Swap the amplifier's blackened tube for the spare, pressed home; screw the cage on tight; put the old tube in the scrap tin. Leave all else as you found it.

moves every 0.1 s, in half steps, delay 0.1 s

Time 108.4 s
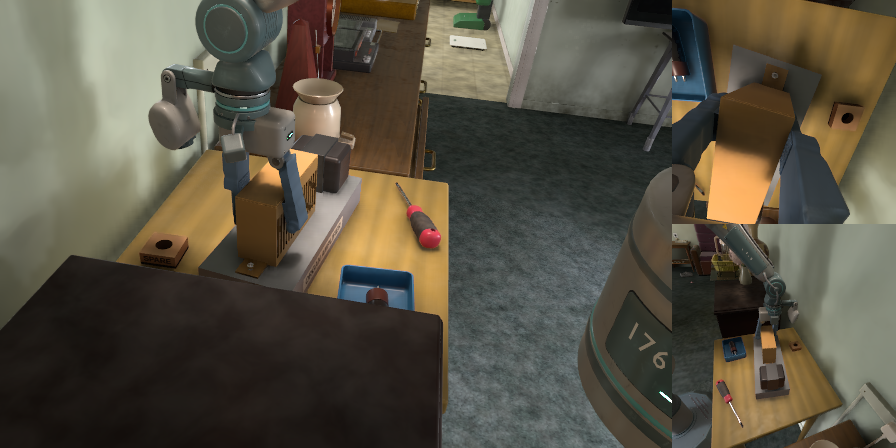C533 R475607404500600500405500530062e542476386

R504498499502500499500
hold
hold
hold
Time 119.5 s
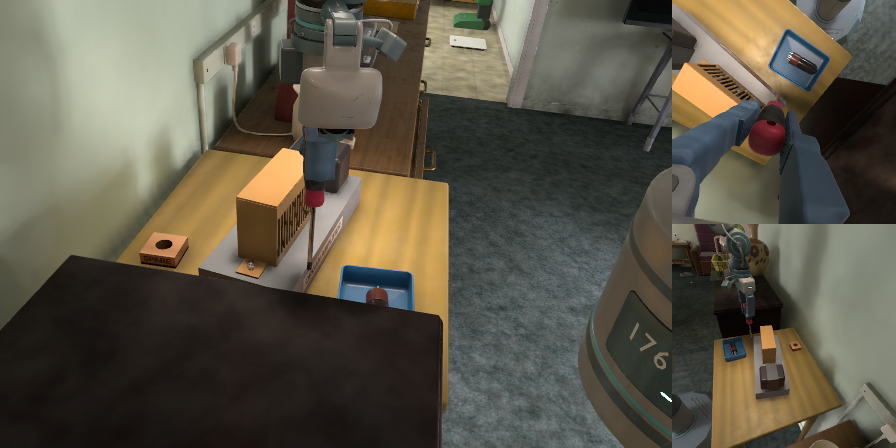C533 R498576385499600501521501402031e568447373

R483480500500424500500
R472488501500424500500
R468496504500424500500
R466500509500426500500
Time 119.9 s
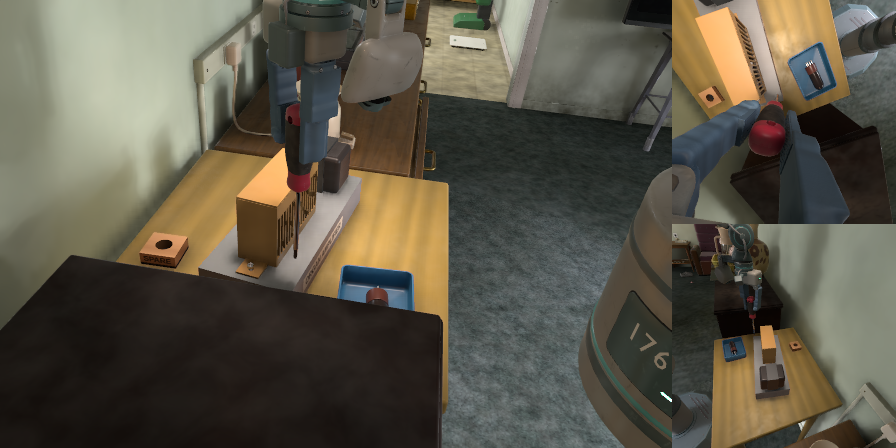C533 R494572385499600500570501428031e568447373

R464500515500426500500
R464502521500426500500
R465504521501432502500
R471504518500442502500
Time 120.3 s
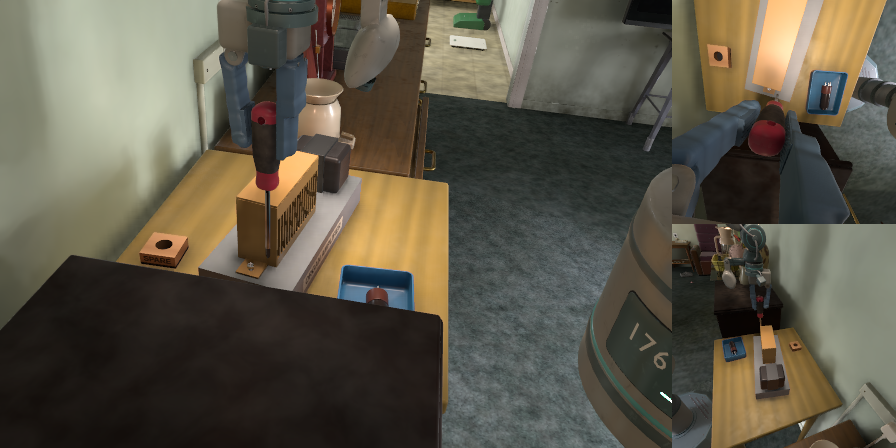C533 R487572388500600500595500469031e562452375

R481502513500458502500
R488498508500474500500
R496498502500488500500
hold
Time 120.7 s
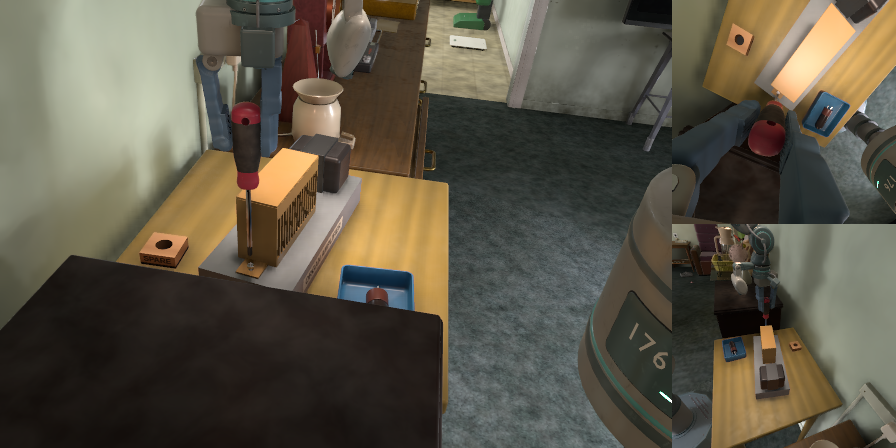C533 R481574391500600500600500508031e559455376

hold
hold
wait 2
R504496500
R504498500
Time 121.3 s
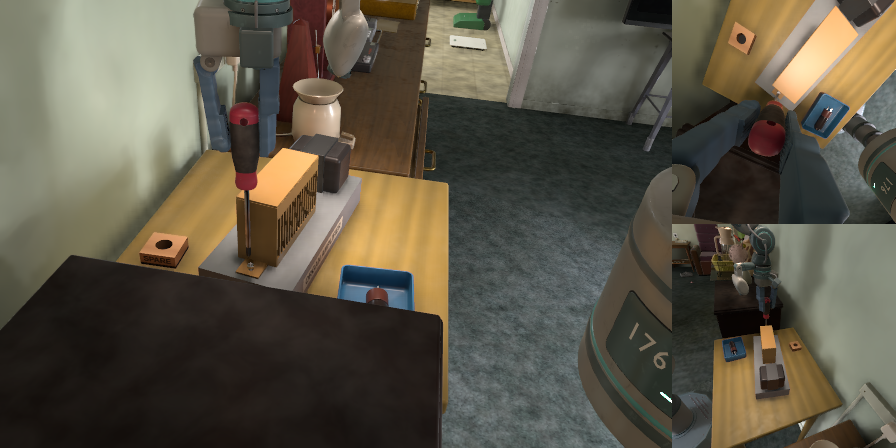C533 R481574391500600500600500509031e558455376

R506502501
R506506501
R504506500
R502506498
